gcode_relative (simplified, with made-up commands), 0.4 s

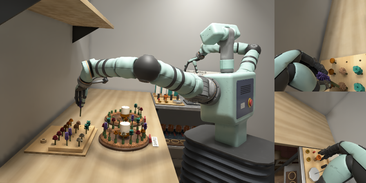R 456 -362 310, 0 0 -100, 100 0 0, 81, tips 13 -10 103, 18 89 104, 3 90 105. L 491 536 177, 0 0 -100, -100 6 0, 8, tips 13 -28 104, 20 -50 106, 5 -48 105. Base. Camera -383 1085 454, 67 -71 -20, -72 -69 7

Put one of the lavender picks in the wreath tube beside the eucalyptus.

T1 G91 G1 X0.3 Y-0.3 Z-0.2
T2 G91 G1 X24.4 Y-90.5 Z3.8 A0.0 B0.3 C-6.6 S0.0
